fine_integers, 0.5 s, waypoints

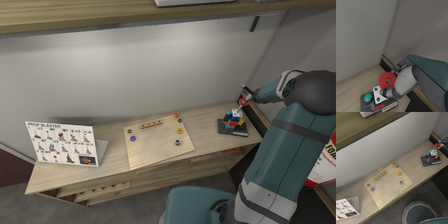R 680 -149 295, 24 28 -93, 74 -68 -1, 34, tips 15 12 124, 15 79 125, 6 45 63. Base. Head 11 51. Camera 15 187 927, 61 12 -78, 19 -98 0
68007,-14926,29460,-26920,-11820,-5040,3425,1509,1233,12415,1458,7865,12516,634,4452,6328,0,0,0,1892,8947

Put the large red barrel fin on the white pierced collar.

68225,-15008,25055,-27011,-11908,-5403,1949,1545,2187,12338,1582,6921,12430,636,4458,6324,1,0,1,1886,8947
